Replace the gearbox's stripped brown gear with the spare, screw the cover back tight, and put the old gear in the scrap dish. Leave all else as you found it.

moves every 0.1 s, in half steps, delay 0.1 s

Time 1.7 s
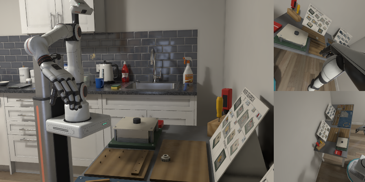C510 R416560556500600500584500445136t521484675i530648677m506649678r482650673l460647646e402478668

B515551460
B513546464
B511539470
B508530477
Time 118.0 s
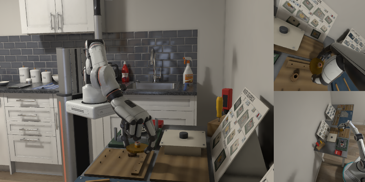C510 R498589502500600499585499448073t522518677i534612678m509613678r486559580l469559573e444502613

R491468604502486500500r500502499
R490478612502484500500
R489486616502484502500
R489486616504484502500
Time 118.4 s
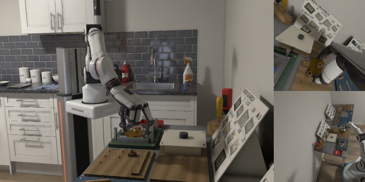C510 R496583524501600498590499457073t522518677i534612678m509613678r486561579l469560572e441482626

R493488616504484500500
R497490614504486500500
R503494615504488500500
R509498616504488500500
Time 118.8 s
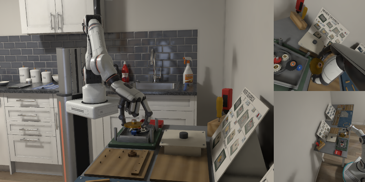C510 R494581548500600498594499467073t521518677i534612678m509613678r486561579l469560572e438469642

R511502616504488500500
R512502614504488500500
R514502612504488500500
R513504604504490500500
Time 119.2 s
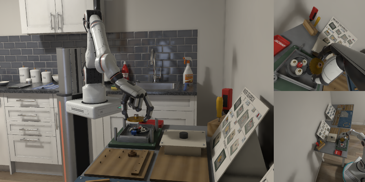C510 R497582573500600498597499475073t522518677i534612678m509613678r486561579l469560572e437461657

R509512581504492500500
R504520551504494500500
R502516522
hold
